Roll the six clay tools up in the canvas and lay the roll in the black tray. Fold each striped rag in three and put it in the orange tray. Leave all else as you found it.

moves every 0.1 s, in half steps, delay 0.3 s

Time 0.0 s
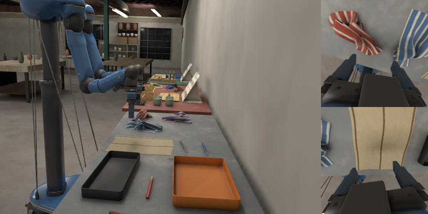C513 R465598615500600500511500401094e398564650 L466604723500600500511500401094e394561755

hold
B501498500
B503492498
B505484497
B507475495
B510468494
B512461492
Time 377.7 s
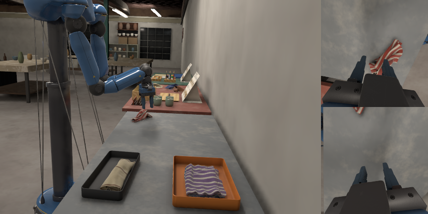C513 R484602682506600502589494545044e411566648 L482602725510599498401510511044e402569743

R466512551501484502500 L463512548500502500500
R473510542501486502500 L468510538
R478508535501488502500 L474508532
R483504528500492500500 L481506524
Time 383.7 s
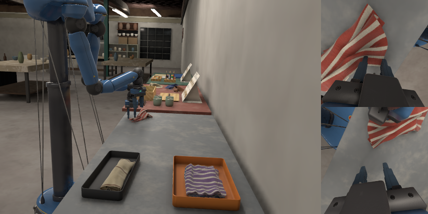C513 R468608706504600503574495567044e406566654 L454636740501600500401501489036e374568746

L503502501
hold
L500502500
hold
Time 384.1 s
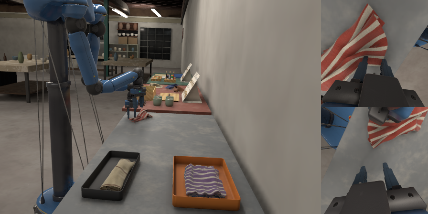C513 R468608706504600503574495567044e406566654 L454636740501600500401501489033e374568746

L500502500500500500496
hold
hold
hold
L503502501501500497495
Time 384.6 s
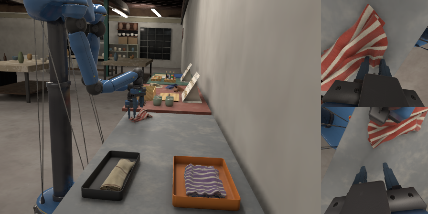C513 R468608706504600503574495567044e406566654 L454636740501600500401501489028e374568746

hold
L500502500500500500500
hold
L500502500500500500497
hold
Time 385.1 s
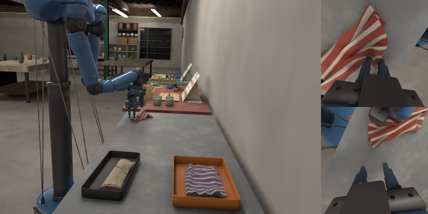C513 R468608706504600503574495567044e406566654 L454636740502600500401502489023e374568746

hold
hold
L503502501500500500495
hold
hold
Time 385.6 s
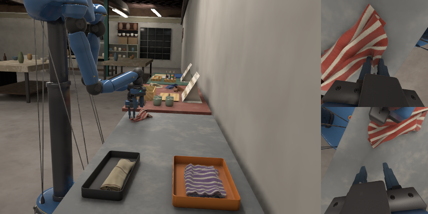C513 R468608706504600503574495567044e406566654 L454636740502600500401502489020e374568746

hold
L500502500500500500496
hold
L502502499
hold
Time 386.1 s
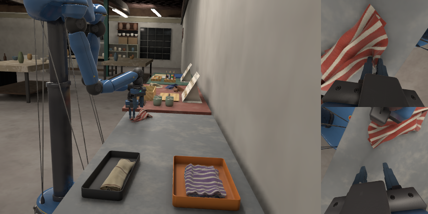C513 R468608706504600503574495567044e406566654 L455636740502600500401502489015e374568746

L503502501500502500494
L503502501500502500494
L503502501500500500500
hold
hold
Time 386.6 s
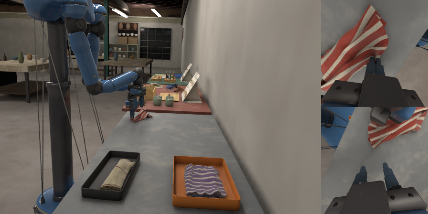C513 R468608706504600503574495567044e406566654 L455636740502600500401502489003e375568746

L500502500
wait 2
L496492502500498500500
L493482504501494497500
L489472504501492497500
L484464504501490497500
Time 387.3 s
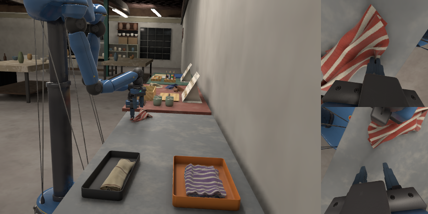C513 R468608706504600503574495567044e406566654 L455636740502600500401502489003e375568746

L482456508502486495500
L480452509502486495500
L478452510502486495500
L476454511503484494500
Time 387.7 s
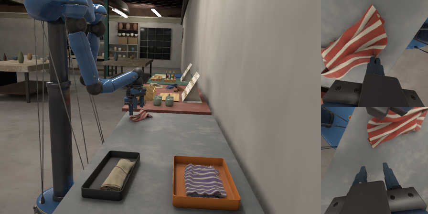C513 R468608706504600503574495567044e406566654 L452629741504600501402504482003e371567746

L472456511502482492500
L470458512502482492500
L469460515504482491500
L468462516504482491500
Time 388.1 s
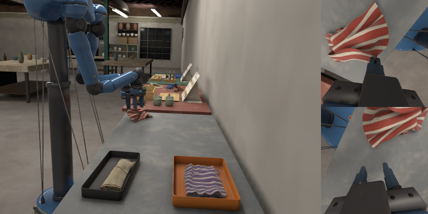C513 R468608706504600503574495567044e406566654 L447618744509600503405510470003e363565747

L466466517504484491500
L468468516504484491500
L473472513503486494500
L478478510503488494500
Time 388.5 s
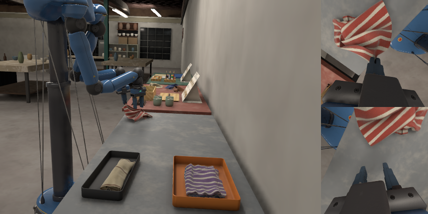C513 R468608706504600503574495567044e406566654 L440609747515599507411517458003e353561747

L484484509503492496500
L489488506503494496500
L495494503
hold
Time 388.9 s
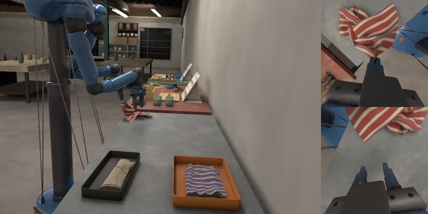C513 R468608706504600503574495567044e406566654 L434604750520597512417523450003e344556748

hold
hold
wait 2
R495504503500498500500 L498502501498498501500
R486510508500494500500 L494506501498496501500
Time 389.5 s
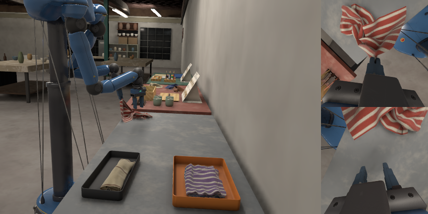C513 R468608706504600503574495567044e406566654 L433603750521597513418524448003e341554749

R478516510500490500500 L492512502499492503500
R470520512498488501500 L489514504499490503500
R465524515498488501500 L489516504498488501500
R464526518499486503497 L486520503496486502500
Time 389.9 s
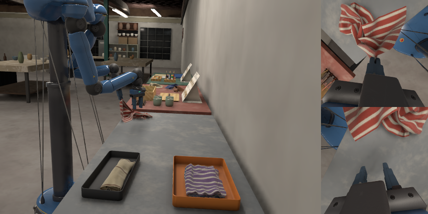C513 R466609707504600503572495569044e405566653 L432604750520597513419523446003e341554748

R462526519499484503500 L486520503497486504500
R462526519500484500500 L486520503499486503500
R463526516500486500500 L488518502499488503500
R465526515498486501500 L489516504497488504500
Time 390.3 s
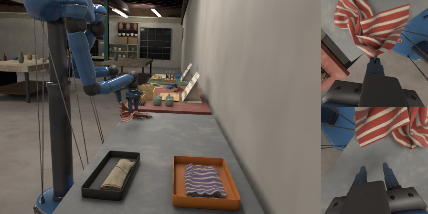C513 R459615710502600502564497576044e402567653 L429608751517598513424521438003e340553747

R471522514498488501500 L490516503496490502500
R476516511499490503500 L492512502498492501500
R483512507501494502500 L494508501498494501500
R488508507500496500500 L496506500498496501500
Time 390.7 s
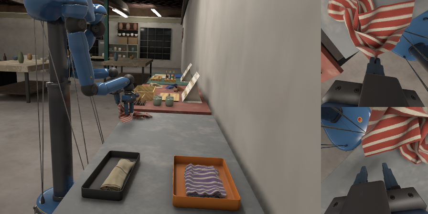C513 R451621714502600501555498583041e399568652 L427612752513598513430518431003e339553746

hold
R498500501 L498500501
hold
L500500500
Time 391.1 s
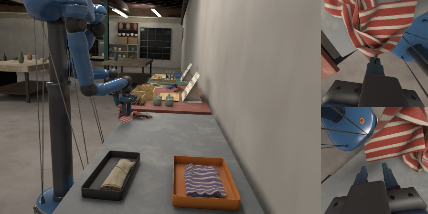C513 R447623716501600501552499586041e398568652 L426614752512599512433517428003e339552744

hold
hold
L502500499
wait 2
L500498500
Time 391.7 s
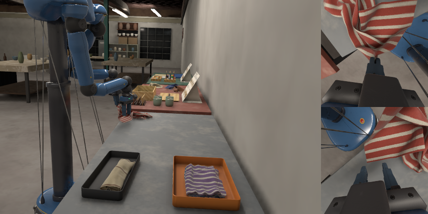C513 R447623716501600501552499586041e398568652 L425614752512599512433517428003e338552744

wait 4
R501500497 L501500497
R502500492 L502500492 B499503500
R504500486 L504500486 B498506500
R506500485 L505500484 B496508500
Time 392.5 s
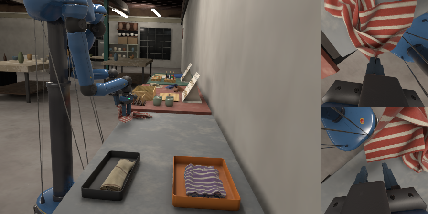C513 R447623716501600501552499586041e398568652 L426614752512599512433517428003e339552744

R506500483 L506500483500498500500 B495510500
R508498477 L506500478 B495512500
R509498475 L507500476500500500500 B495513500
R509500475 L511500474 B495513500
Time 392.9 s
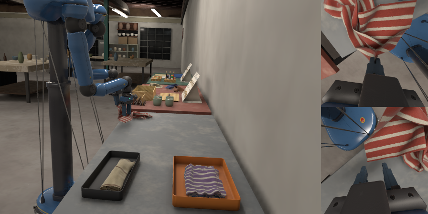C513 R447623715501600501552498586041e397568652 L426614751512599512433517428003e339553752

R509502475 L511498474 B495512500
R508500477 L508498477 B496511500
R505498481 L505500481 B497509501
R503500485 L503500485 B497507500
